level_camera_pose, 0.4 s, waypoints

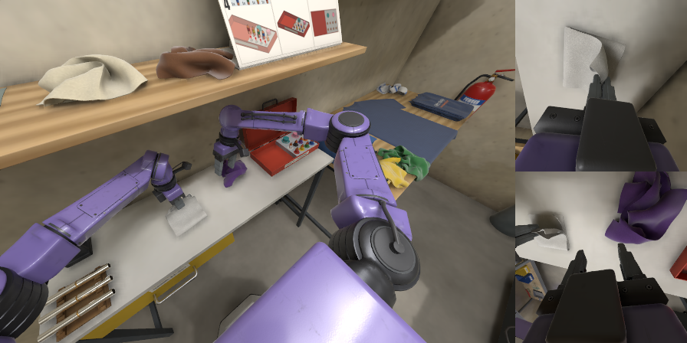R -130 496 465, -22 97 -13, 58 24 78, 60. L -292 556 337, -1 100 1, -73 -1 68, 6. Base. Head -38 48. Camera 616, 0 74 67, 100 0 0
R468624366478597487558524578060 L427639334499600501427499568006 B500500500 E500500

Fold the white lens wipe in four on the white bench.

L426640335500600500427500568006
